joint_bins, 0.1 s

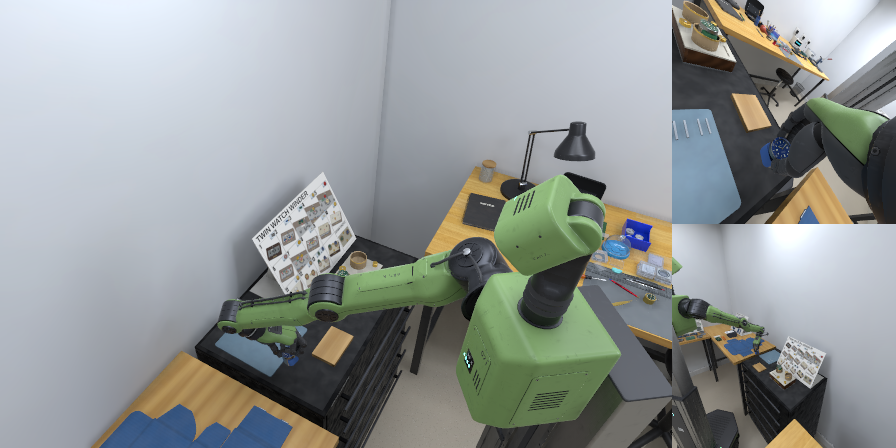R joints 55 17 11 -111 160, 457 -355 989, -15 8 -99, -99 -1 15, 33, tips 15 23 124, 24 70 125, 6 71 125, -10 43 56. Torso joints 926. Base. Camera 445 438 2147, -11 -75 -66, -99 13 2

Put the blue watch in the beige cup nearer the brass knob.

130 128 127 128 137 47 128 128 128 128 128 128 128 128 128 128 128 128 128 128 128 128
